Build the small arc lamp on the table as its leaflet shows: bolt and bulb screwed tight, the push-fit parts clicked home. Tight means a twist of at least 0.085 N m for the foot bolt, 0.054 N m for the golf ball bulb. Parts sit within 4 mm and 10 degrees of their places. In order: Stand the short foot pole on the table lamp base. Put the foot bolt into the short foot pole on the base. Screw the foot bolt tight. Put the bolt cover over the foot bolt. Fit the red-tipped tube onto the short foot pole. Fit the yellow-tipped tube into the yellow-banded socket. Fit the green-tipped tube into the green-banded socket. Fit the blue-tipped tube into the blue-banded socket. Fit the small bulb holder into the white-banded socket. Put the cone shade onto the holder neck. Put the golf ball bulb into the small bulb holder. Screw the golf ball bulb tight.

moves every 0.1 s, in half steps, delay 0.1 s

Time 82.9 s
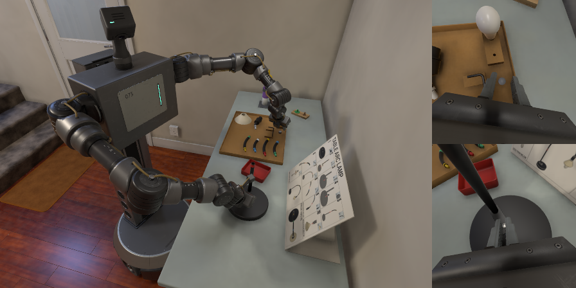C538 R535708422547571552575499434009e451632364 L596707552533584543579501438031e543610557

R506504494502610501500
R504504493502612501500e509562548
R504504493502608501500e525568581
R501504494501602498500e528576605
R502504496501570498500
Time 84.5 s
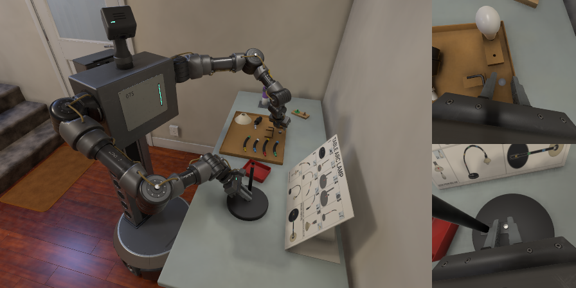C538 R536708421570571494493499400017e450647371 L596708553533584543579501438031e543609558

R494504503500386500500
R494504506500388500500
R495504504500390500500
R492506502500394500500
R491506500500406500500
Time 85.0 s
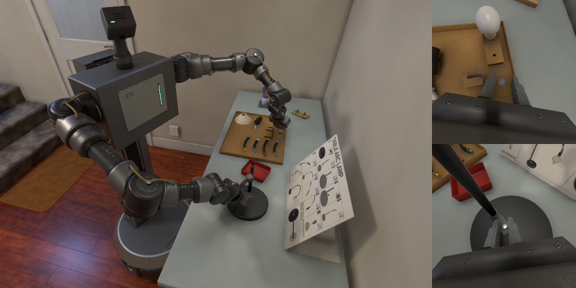C538 R535708423545571554577500436017e450633363 L596708553533584543579501438031e543609558

R494506499500422500500
R496504498499436502496e558508630
R499502502497458501500
hold
R499502502498496499497
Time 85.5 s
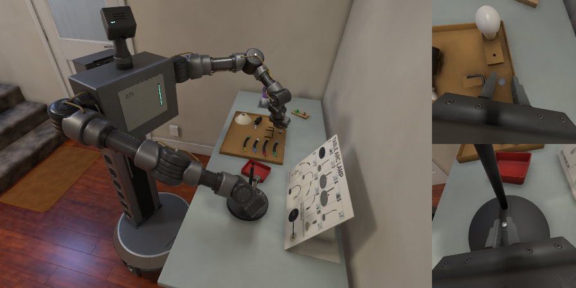C538 R534708422504571571600501494013e465630388 L596708553533584543579501438031e543610558

hold
R500502500500500500497
hold
hold
R500502500500506500500
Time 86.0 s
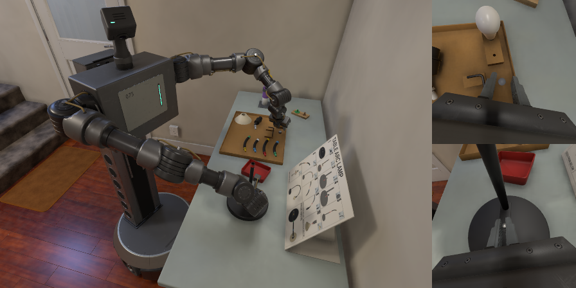C538 R534708423503571571600500496009e466631390 L596708553533584543579501438031e543610558

R502506501500528500500
R503506499500550500500
R503506499499566502500
R505506498499578502500e427532391
R506504497499590502500
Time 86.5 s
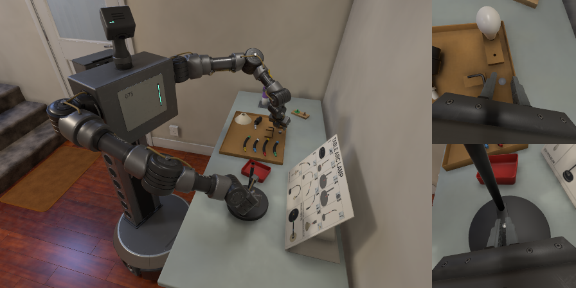C538 R534708423523571567595500468009e459629373 L596707552533584543579501438031e543610557

R505504496499600502500
R506504494500606500500
R504504493500608500500e478564511
R504504493502610501500e503564545
R502504492502606501500e521566575
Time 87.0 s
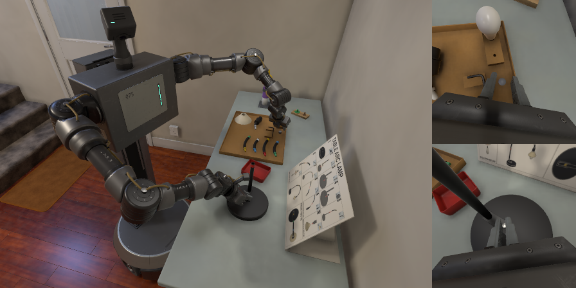C538 R535708422565571526539499408009e446641361 L596708553533584543579501438031e543610558

R501504494501600498500e527570598
R500504496501570498500
R501502498503532499508
R500502500502506501500
R500502500502500501500
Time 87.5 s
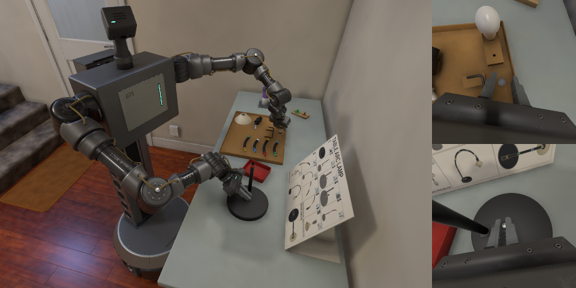C538 R535708420568571480472499404009e450655378 L596708553533584543579501438031e543609557

hold
R500502500500496500500
R501502503500466500500
R503504504502426501500
R501504503502398501500
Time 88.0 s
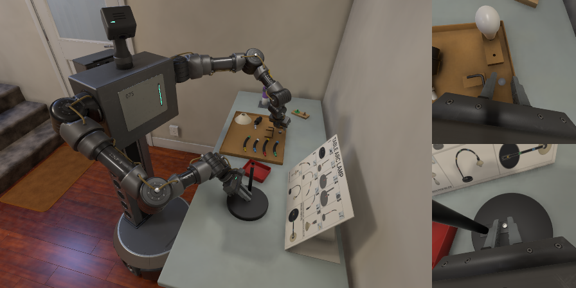C538 R535708421569571484478499402017e450653376 L596708553533584543579501438031e543609557

R496504503500390500500
R494504503500390500500
R494504506499390502500
R493504505499392502500
R490506502500396500500
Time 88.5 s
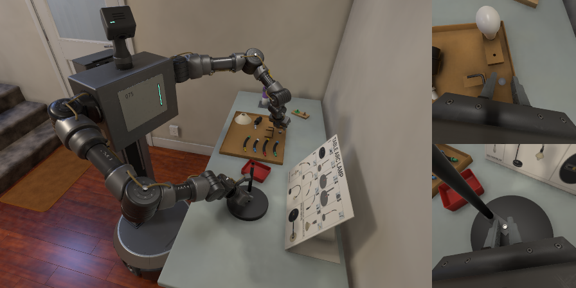C538 R535708422555571544563500422017e448637361 L596708552533584543579501438031e543609558

R492506498500404500500
R492506498500418500500
R496506498497434501496e565502638
R500504500497456501500e540512603
R502502501497478501497
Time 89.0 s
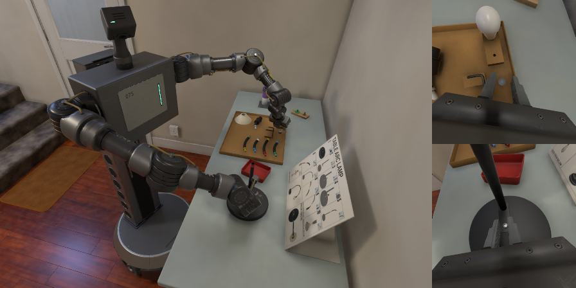C538 R534708423513570570598500481017e464630384 L596708553533584543579501438031e543609558

hold
R500502500498500499497
hold
R500502500498504499500
R502506501500524500500
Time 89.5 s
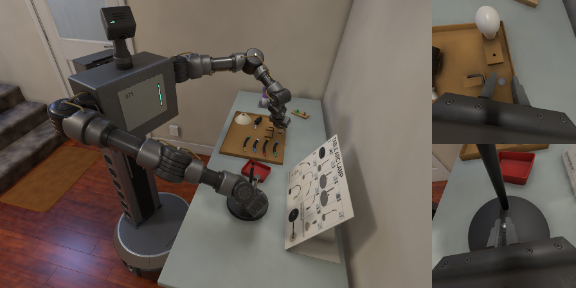C538 R534708423503571571600500496009e466631390 L596708552533584543579501438031e543609557

R502506501500548500500
R504506500499562502500 L501500498
R505506498499574502500e428532392
R505506498499588502500 L504504502
R506504497500600500500 L504502502
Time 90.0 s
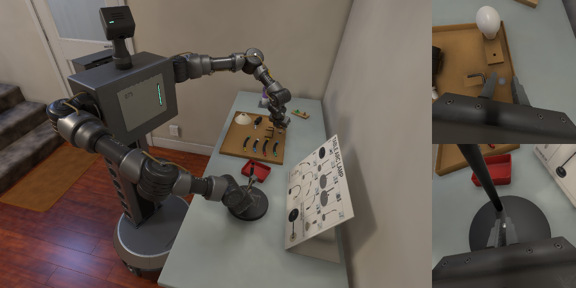C538 R534708422530571564591500458009e456630369 L596707552533584543579501438031e543609557

R505504496500606500500
R506504494502608501500
R504504493502608501500
R503504495502606501500e518564568 L500502500
R503504495502604501500
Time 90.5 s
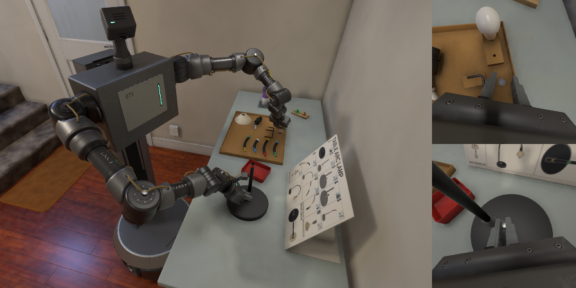C538 R535708421568571516524499403009e446644363 L596707553533584543579501438031e543609558

R502504496503578499500
R501504498503540499508
hold
hold
R500502500500498500500
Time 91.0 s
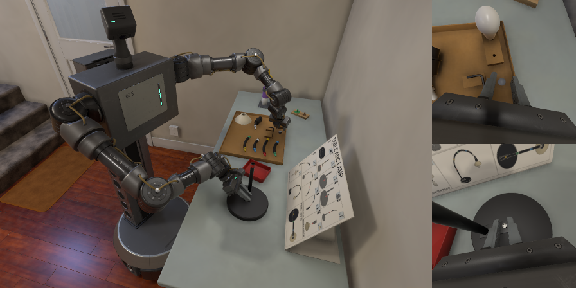C538 R535708420567571479471499404017e450655378 L596708553533584543579501438031e543609557

hold
hold
hold
R502504501502458501500e491462448
R503504504502416501500
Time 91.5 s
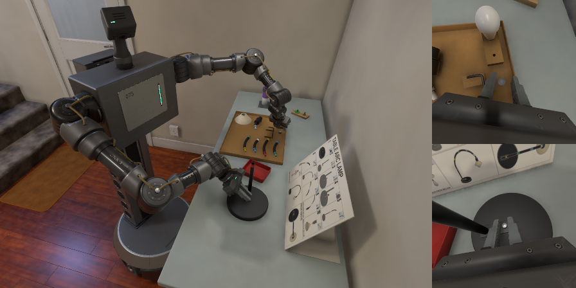C538 R535708420568571480472500404017e450655378 L596708552533584543579501438031e543610557

R499504502500392500500
R496504503500390500500
R495504504500388500500
R493504505499388502500
R491506504499390502500
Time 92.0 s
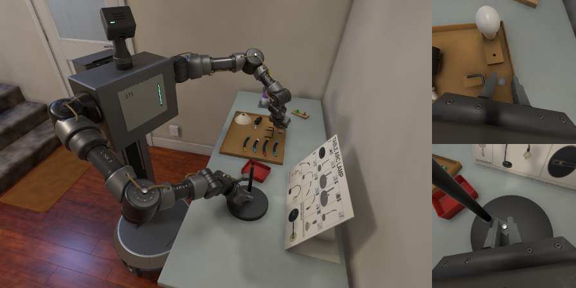C538 R536708422561571535550500413017e446639361 L596707552533584543579501438031e543610557

R490506502499394502500
R491506500500410500500
R496506500500424500500
R497506501497436501496e560504634
R499502502496458500500
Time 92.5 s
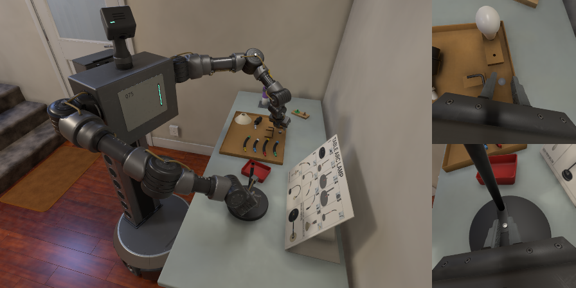C538 R534708422516570570597500478017e461630378 L596708552533584543579501438031e543610557

hold
hold
R498502499500500500497
hold
R500502500500500500497
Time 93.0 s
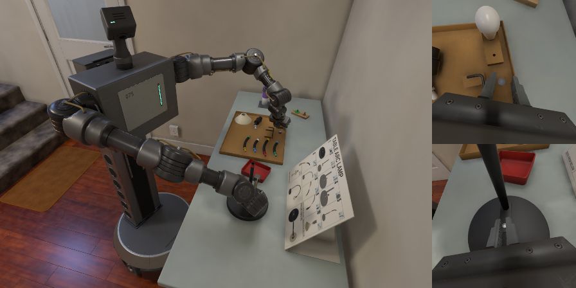C538 R534708423503571570600500496010e466631390 L596708552533584543579501438031e543610557

hold
R500504500500504500500
R501506498500524500500
R503506499499548502500
R503506499499562502500e444506384
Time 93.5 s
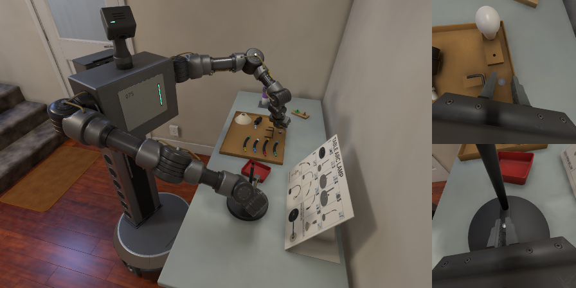C538 R534708423507571570600500491009e465630386 L596708553533584543579501438031e543609557

R504506497499572502500
R506506497499586502500
R505504496500600500500
R506504494500608500500
R506504494502610501500
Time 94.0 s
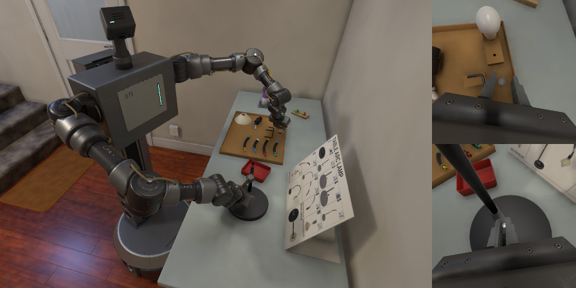C538 R535708422549571551573499431009e448636362 L596707553533584543579501438031e543610557

R504504493502612501500e497566539
R504504493502610501500e517570570
R502504492502606501500e526574600
R501504494501582498500e522564595
R502504496501542498500
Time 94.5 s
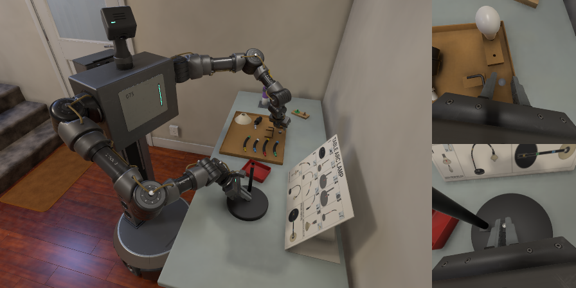C538 R535708420569571490487499401009e448652372 L596708553533584543579501438031e543610558

R501504498503512499509
hold
hold
hold
R502502501500478500500
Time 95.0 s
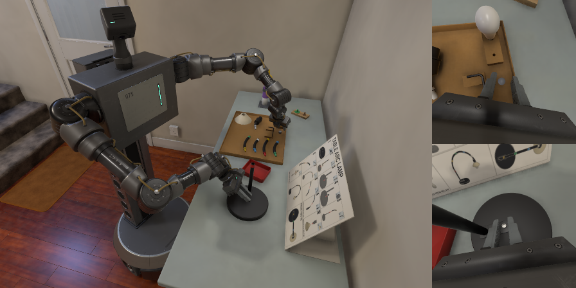C538 R535708420567571478469500405018e449657379 L596708552533584543579501438031e543610557

R503504506499436502500 L499500502
R502504505499402502500 L501500498
R496504503502390501500e473432411
R494504503502386501500
R494504503500386500500
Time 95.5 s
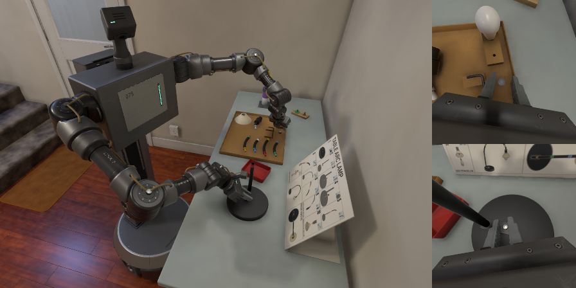C538 R536708421569571515522500402018e446644364 L596708552533584543579501438031e543610557

R493504505500388500500
R494506503499394502500
R493506501499402502500
R491506500499416502500 L500500500
R496506500500428500500e570488632
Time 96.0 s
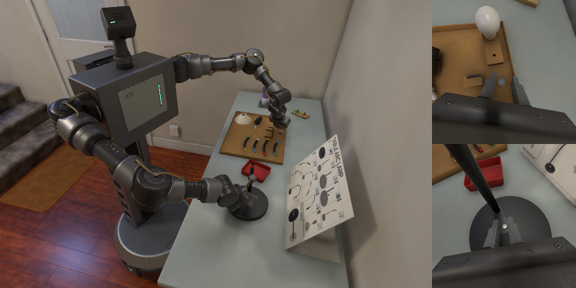C538 R534708422530571564591500458018e455632369 L596708553533584543579501438031e543610557

R497504501498444499496
R500502504497466501500
R500502504497488501496
hold
R500502500498500499497
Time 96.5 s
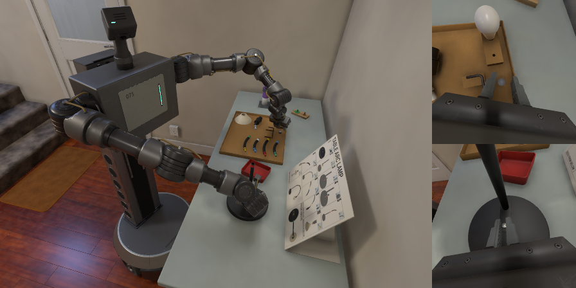C538 R534708422502571570600501496010e466632391 L596708553533584543579501438031e543610557

R500502500500500500500
hold
hold
R500504500500510500500
R503506499500530500500
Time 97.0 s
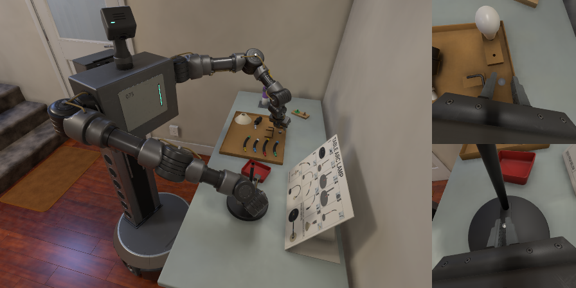C538 R534708422502571570600500496009e466631391 L596708553533584543579501438031e543610558

R503506499500550500500
R503506499500560500500
R505506498499574502500e429524390
R506506497499590502500
R507504495499602502500
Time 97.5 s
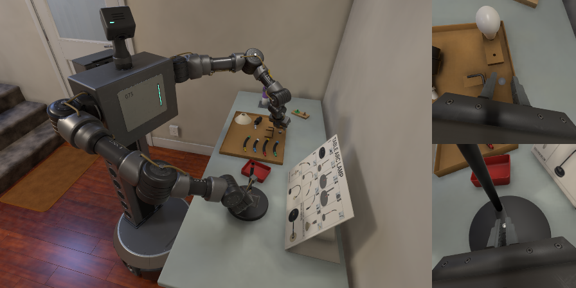C538 R534708422531571563590500457009e455631368 L596707552533584543579501438031e543610557

R506504494500608500500
R506504494500610500500
R504504493502610501500
R504504493502608501500
R501504494501604498500
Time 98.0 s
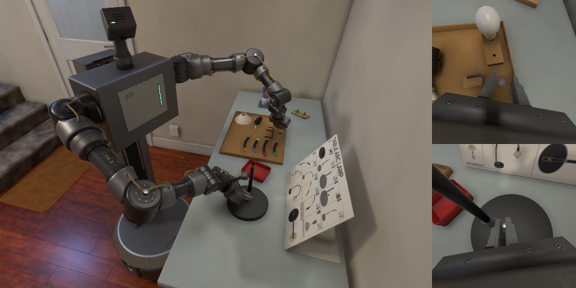C538 R535708421569571514521499402009e447644363 L596708553533584543579501438031e543610558

R500504496501574498500
R501504498503536499508
hold
R501504498
hold
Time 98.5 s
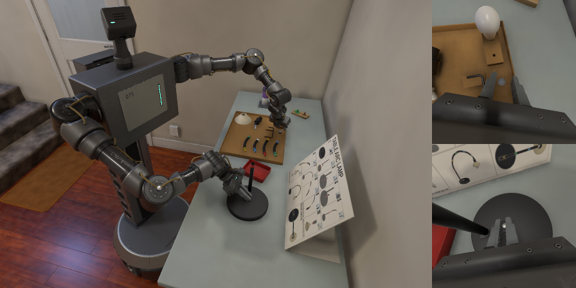C538 R535708420567571477469499405009e451654379 L596708553533584543579501438031e543610557

R501504498500500500500
R502502501 L499500502
hold
R501504498 L501500498
hold
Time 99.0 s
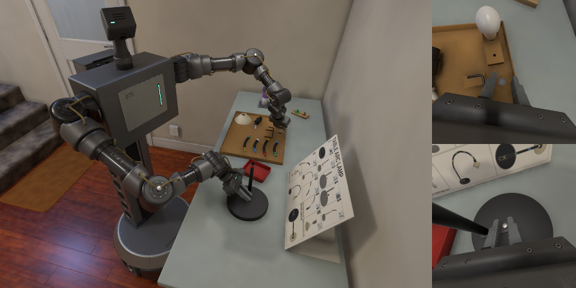C538 R535708420567571478469500405017e451654379 L596708553533584543579501438031e543610558

hold
R502504501499458502500e491460445 L500500500
R501504503499416502500
R499504502499390502500
R495504502502386501500
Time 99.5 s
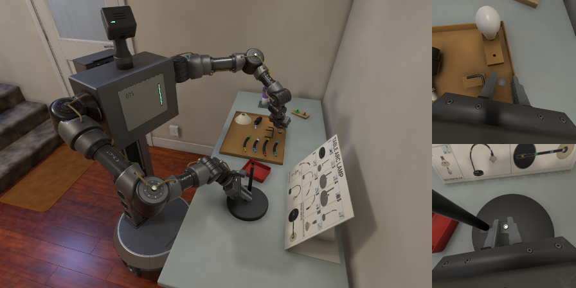C538 R536708421570571501503499400017e450647370 L596708553533584543579501438031e543610558

R494504503502384501500
R491504504500386500500
R491504504500390500500
R492506502499396502500
R494506499499406502500
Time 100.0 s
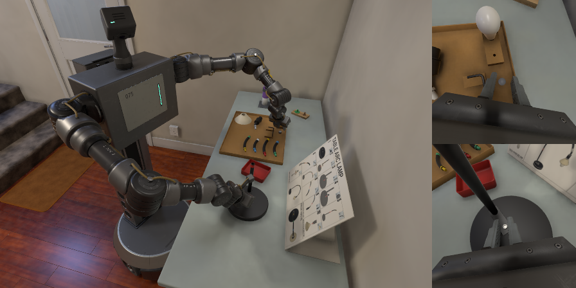C538 R535708423539571559583500444017e450633363 L596708553533584543579501438031e543610558

R494506499500422500500
R497504501500436500496e559508628
R499502502498458499500
hold
R499502502497496501497
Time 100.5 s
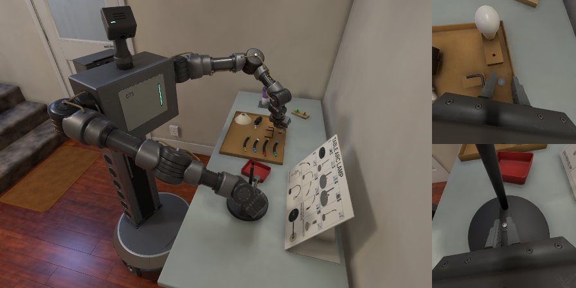C538 R534708422503571571600500495013e465630388 L596708553533584543579501438031e543609557

hold
R500502500500500500497
hold
hold
R500502500500504500500
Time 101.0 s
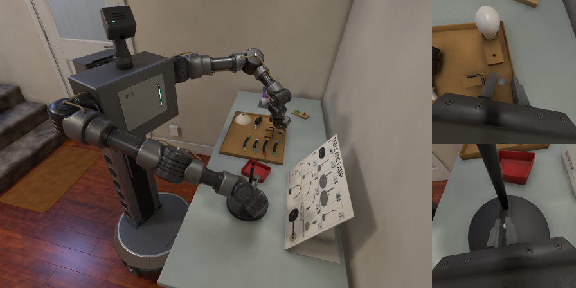C538 R534708422503571571600500496009e466631390 L596708552533584543579501438031e543609557

R502506501500528500500
R502506501500552500500
R504506500499570502500e434512377
R505506498499584502500
R505504496499594502500
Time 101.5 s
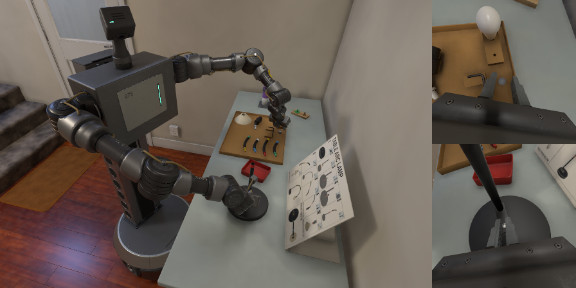C538 R534708422528571565592500460009e458629373 L596707552533584543579501438031e543610557

R506504494500602500500
R506504494500606500500
R504504493502608501500
R504504493502606501500
R502504492502602501500
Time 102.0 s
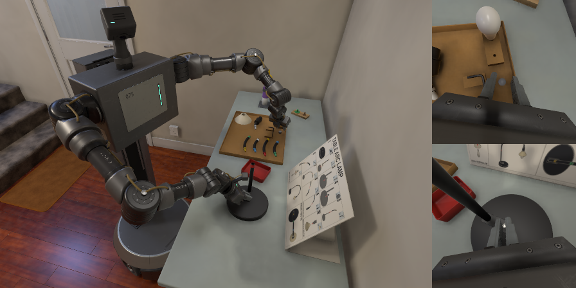C538 R535708421568571519528499404009e445642361 L596708553533584543579501438031e543610558

R501502494500590500500
R500502496501554498500
R501502498503522499508
hold
hold
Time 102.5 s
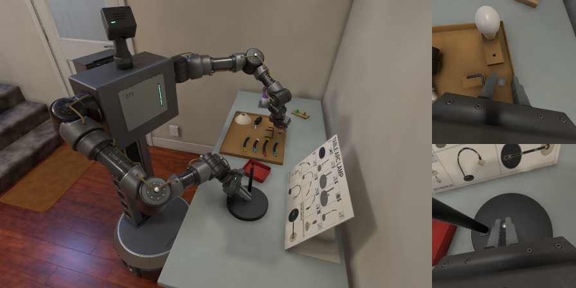C538 R535708420569571483477499403009e450653375 L596708553533584543579501438031e543610558

hold
R500502500500490500500
R502504501500456500500
R501504503499420502500
R498504504499396502500
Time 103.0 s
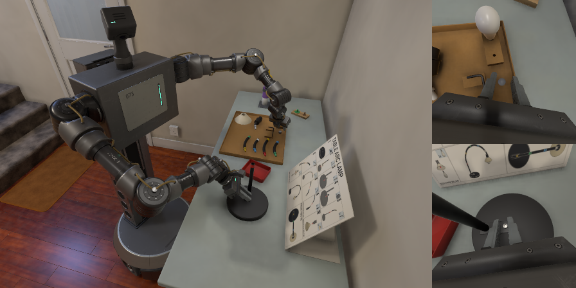C538 R536708421571571496494500400017e449650372 L596708553533584543579501438031e543610557

R495504504500390500500
R494504503500392500500
R494504503500392500500
R492504502499394502500
R491506500499400502500
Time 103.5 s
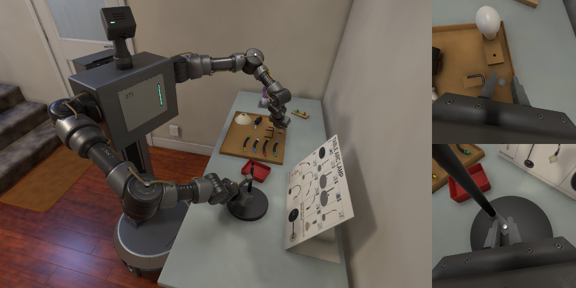C538 R535708422547571553575500434017e448635361 L596708553533584543579501438031e543610558

R492506498499412502500
R495506497500426500500
R497504501498440499496e555508627
R499502502497464501500
R501502503497484501500
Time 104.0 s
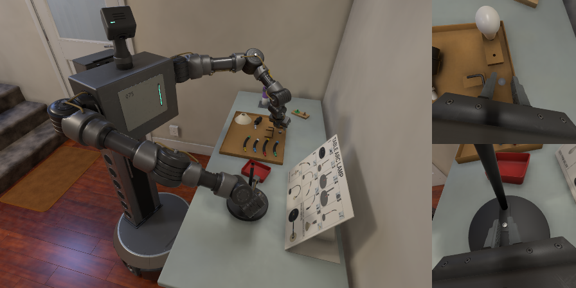C538 R533708422505570571600500493013e464630385 L596708552533584543579501438031e543610558

R500502500498496499497
hold
R500502500498502499497
hold
R500502500500500500500
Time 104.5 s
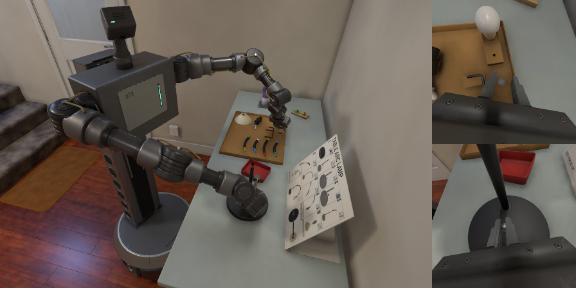C538 R533708422503571570600500496009e466631390 L596708552533584543579501438031e543609557

R500504500500508500500
R502506501500532500500
R504506500499556502500
R504506500499574502500
R505506498499586502500
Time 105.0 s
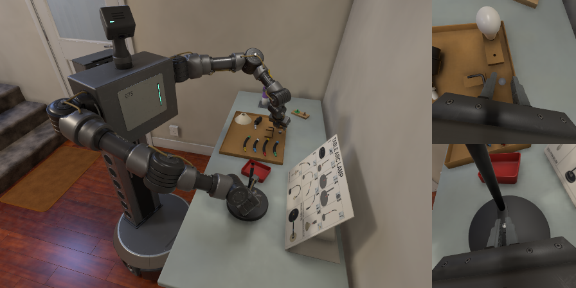C538 R534708422520571567596500471009e461629378 L596707552533584543579500438031e543609557

R506504497500598500500
R506504497500604500500
R506504494502606501500
R506504494502608501500e487562520
R504504493502604501500
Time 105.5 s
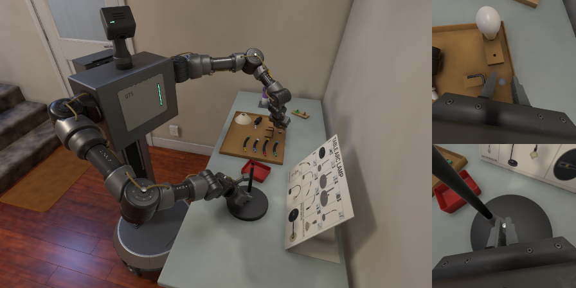C538 R535708421564571529542499409009e446639360 L596708553533584543579501438031e543610558

R502504492502602501500
R501504494503586499500
R502502496503550499500
R501502498502518501500
hold
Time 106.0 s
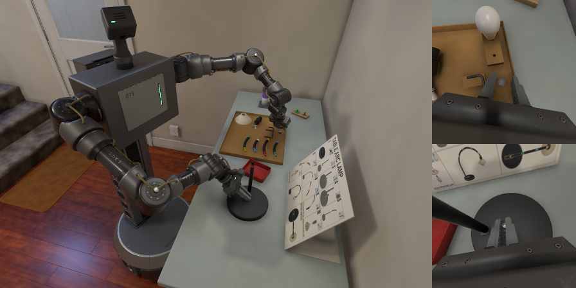C538 R535708420569571484478499402009e450652375 L596708553533584543579501438031e543609557

R501502498500500500508
hold
hold
hold
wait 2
R502502501502468501500
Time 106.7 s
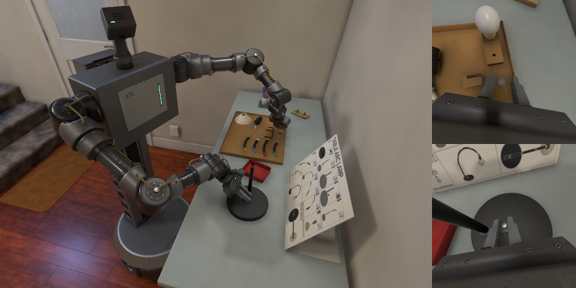C538 R535708420569571483477499403017e450652375 L596708552533584543579501438031e543609557

R501504503502438501500
R500504500500422500500
R497502501500432500496
R496502500500456500500
hold
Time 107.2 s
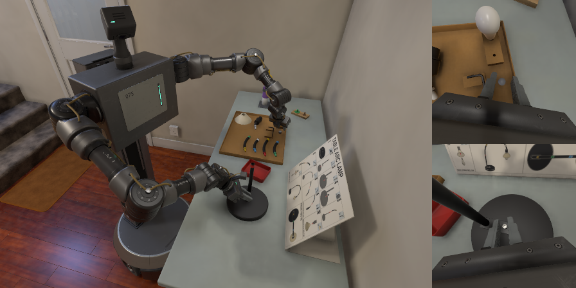C538 R536708421569571514520500402017e447643363 L596708552533584543579501438031e543609557

R500502500499494502497
hold
R499502497500500500497
hold
hold
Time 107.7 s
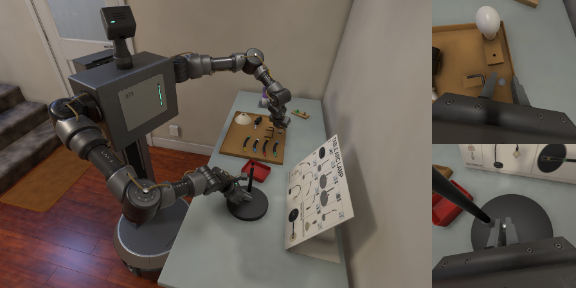C538 R535708421568571520529500404009e446642362 L596708553533584543579501438031e543609557

R501502498499504502500
R499502497499520502500
R500502496499536502500
R500502496500548500500
R501502494500552500500
